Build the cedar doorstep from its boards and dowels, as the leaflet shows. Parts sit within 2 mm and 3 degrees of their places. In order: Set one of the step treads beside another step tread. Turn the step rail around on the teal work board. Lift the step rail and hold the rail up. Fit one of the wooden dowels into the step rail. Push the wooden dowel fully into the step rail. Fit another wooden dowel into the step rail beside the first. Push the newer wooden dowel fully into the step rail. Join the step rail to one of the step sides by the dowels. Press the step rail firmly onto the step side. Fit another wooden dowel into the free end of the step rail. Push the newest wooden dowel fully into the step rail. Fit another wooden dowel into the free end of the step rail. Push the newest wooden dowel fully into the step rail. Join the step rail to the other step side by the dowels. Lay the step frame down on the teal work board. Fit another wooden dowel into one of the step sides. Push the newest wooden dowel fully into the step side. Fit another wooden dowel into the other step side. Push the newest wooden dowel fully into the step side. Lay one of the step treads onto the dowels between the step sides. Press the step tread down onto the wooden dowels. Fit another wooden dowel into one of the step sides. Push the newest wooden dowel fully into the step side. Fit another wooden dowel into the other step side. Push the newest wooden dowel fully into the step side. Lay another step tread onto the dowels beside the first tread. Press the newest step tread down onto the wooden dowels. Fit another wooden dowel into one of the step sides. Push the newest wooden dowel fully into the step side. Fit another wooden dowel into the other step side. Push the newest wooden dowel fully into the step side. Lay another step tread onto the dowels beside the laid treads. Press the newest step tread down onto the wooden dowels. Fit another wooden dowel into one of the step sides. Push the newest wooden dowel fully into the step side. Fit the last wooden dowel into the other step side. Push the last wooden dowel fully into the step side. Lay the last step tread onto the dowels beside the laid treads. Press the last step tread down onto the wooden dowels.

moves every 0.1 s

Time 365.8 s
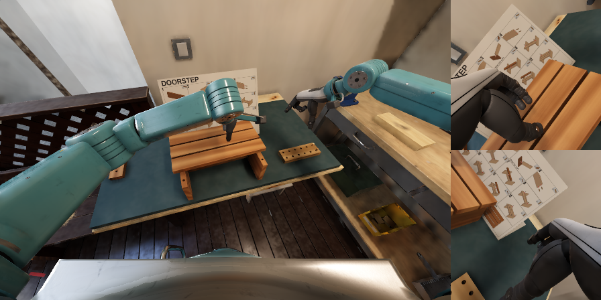C552 R570593364500600500447500585071t515488623i515603625m506544574e618542281 L503593343500600500504500400037t516479624i521428625m504427625e434563303 E500552

hold
hold
hold
hold
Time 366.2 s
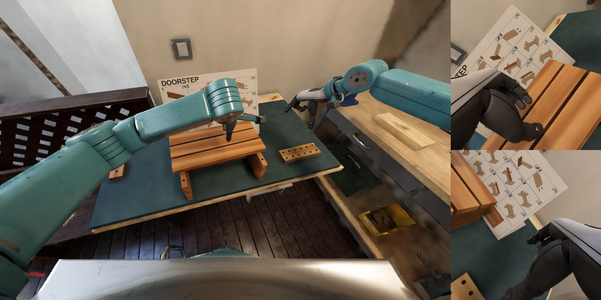C552 R570593364500600500447500585071t515488623i515603625m506544574e618542281 L503593343500600500504500400037t516479624i521428625m504427625e434563303 E500552

R508500497500499500500t501509502i500496501 L489497500t500504500i500496500m500496500e488494501
R519500495500498500500t501514502i500490501 L477494500500501500500t500510500i500490500m500490500e475488501
R531500491500496500500t500516501i500488500 L462490501t500515500i500485500m500485500e462489497
R540500488500495500500t500512500i500492499 L451488501500501500500t500514500i500486500m500486500e454492491
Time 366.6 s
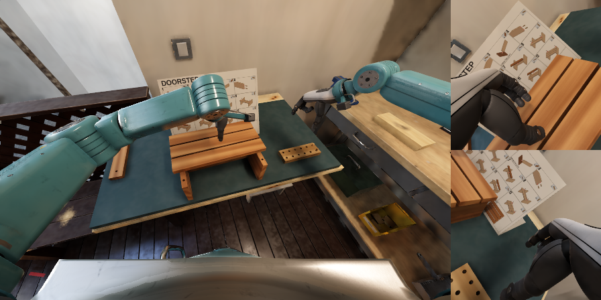C552 R576593362500600500445500583057t516498625i515595626m506544574e621542277 L496591343500600500503500400049t516485624i521421625m504421625e425559302 E500552

R547503487500494500500t500510499i500492499 L443486501500502500500e448493485
R548507487500494500500t500512500i500489500 L439484501e446491480
R541517488500495500500t500513500i500487500 L437484501499502500500
R532527491500496500500t500512500i500487500 L437484501
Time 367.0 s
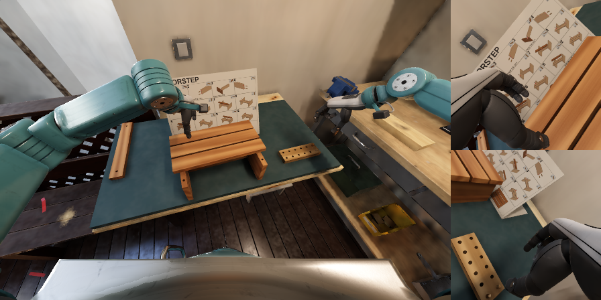C552 R597597356500600500437499578033t515514624i515581625m506544574e626544269 L468584344500600501500501400071t515496624i521410625m504410625e402556294 E500552

R521540494t500509500i500488500 L436484501499502500500
R513549497t500508500i500488500 L437484501
R507549498t500508500i500489500 L437484501500501500500
R505543499t500509500i500495500 L438484501500502501500
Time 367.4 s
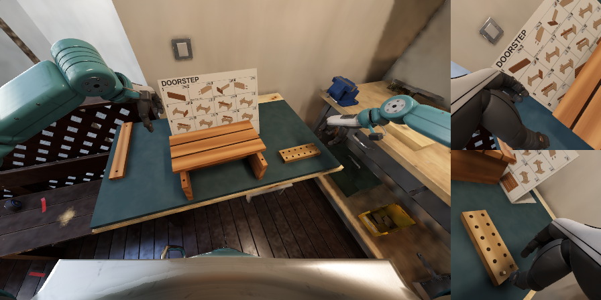C552 R604613354500600500436500577017t515524624i516568625m506544574e625551269 L444578344501600500498500400072t515497624i521410625m504410625e383551279 E500552

R503532499t500503500i500496500 L442485501
R502521499t500504500 L450487501500501500500
R501510500t500505498i500493498m500500499 L462491501
Rt500501500i500499500m500499500 L475494501500501500500
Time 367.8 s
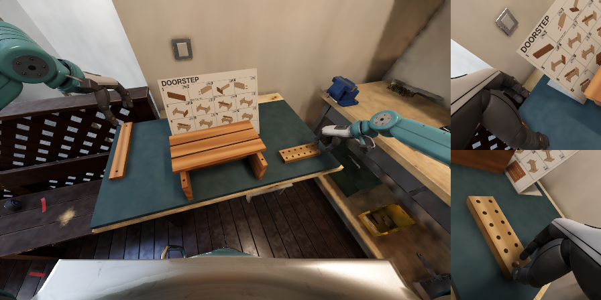C552 R605625354500600500436500577009t515530624i516563625m506544574e623555270 L421572344500600500496500400072t515497624i521410625m504410625e374547267 E500552

R500500500t500506498i501493498m500500499 L488497501
Rt501513496i502487496m500500497 L496499501
Rt500499501i500502501m500500501 L500500500
Ri499507502
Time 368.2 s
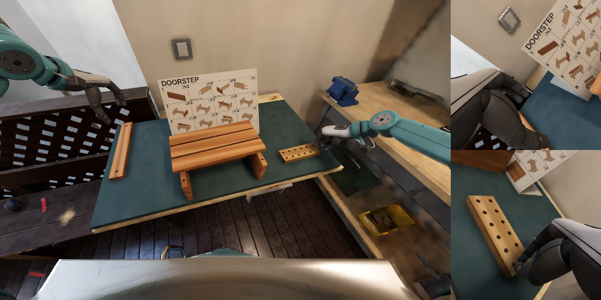C552 R605626354500600500436500577000t516539622i517553623m506544572e623555270 L416570345500600500495500400072t515497624i521410625m504410625e373546265 E500552

Rm500500502
hold
hold
hold
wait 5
